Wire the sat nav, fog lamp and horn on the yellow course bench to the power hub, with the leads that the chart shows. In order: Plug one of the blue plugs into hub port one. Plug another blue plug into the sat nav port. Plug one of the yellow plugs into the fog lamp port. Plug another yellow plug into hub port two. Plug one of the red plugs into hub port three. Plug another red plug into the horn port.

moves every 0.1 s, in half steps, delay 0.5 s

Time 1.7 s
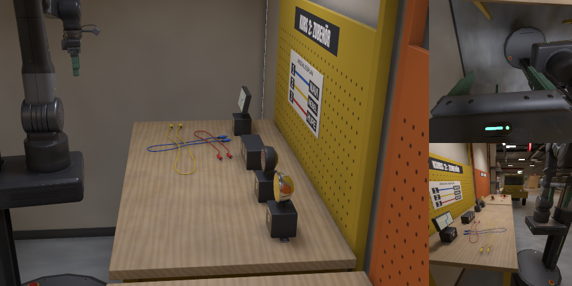C521 R369615734500600500522500403110e360523648

R635516493503494488500
R635516495503494486500
R635516493503494486500
R635516495503496486500
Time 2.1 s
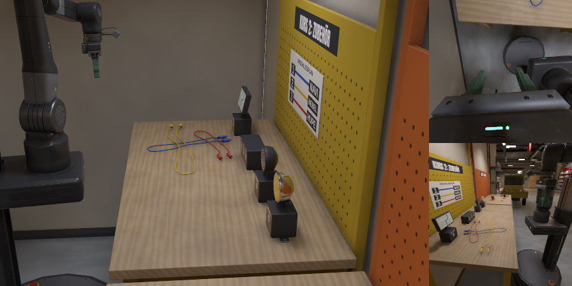C521 R391618733503600501524501403055e360523653

R633514495503496488500
R633514493503494488500
R635516493505494486500
R633516493505496486500
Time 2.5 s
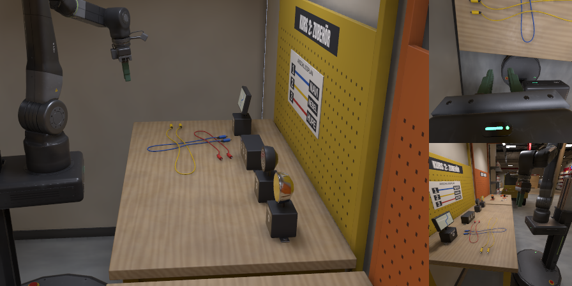C521 R420622732511599503528500404029e365524663

R633514495503496488500
R633516495503494488500
R631518495505494486500
R627520494505496488500
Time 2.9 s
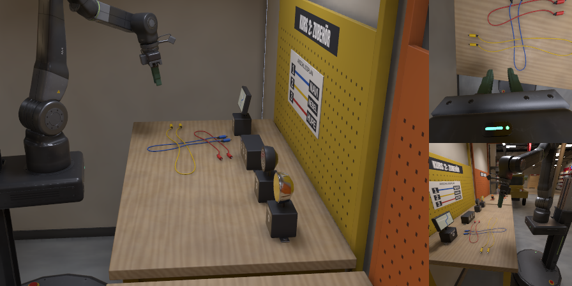C521 R450626731518598506532500405029e376527674

R621522494503496490500
R601526495
R574528497502500496500
R542524497
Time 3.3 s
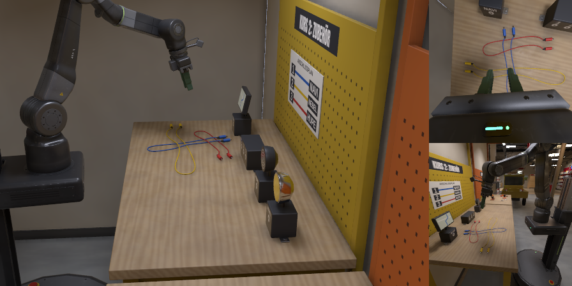C521 R479630730525596510536500407029e393533682

R518518497
R506510498
hold
hold
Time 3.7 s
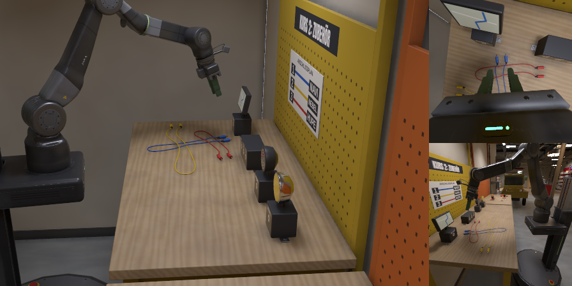C521 R505635729530594512538500408029e410542687

hold
hold
hold
R496496498
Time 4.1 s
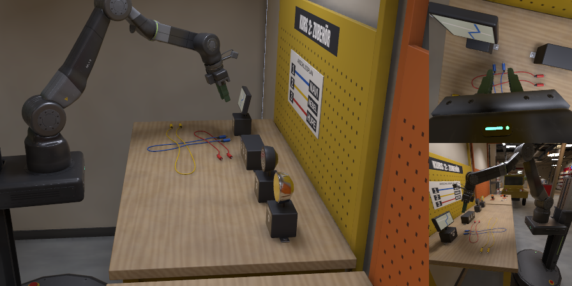C521 R512640729531594513538500407029e415546689

hold
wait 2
R498514498
R500532496
R500558494
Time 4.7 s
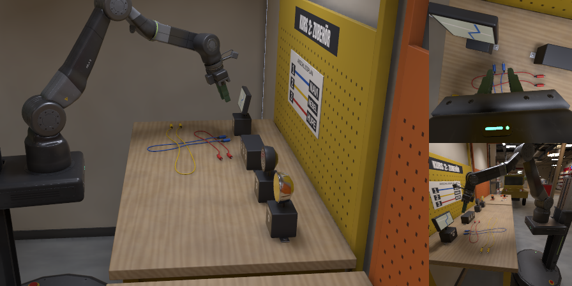C521 R511640729532594513538500407029e415546689

R502578494500498500500
R502590494
R503588492
R500576494
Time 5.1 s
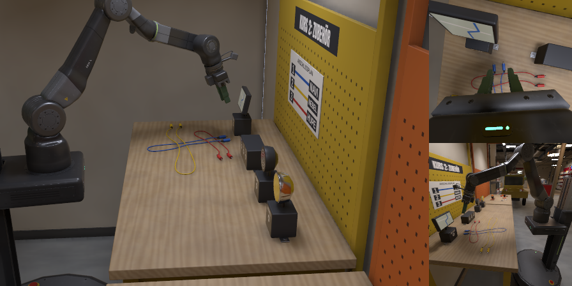C521 R511642729531594513538500407029e415546689

R500560496500498498500
R500538496
R498522496
R498508498
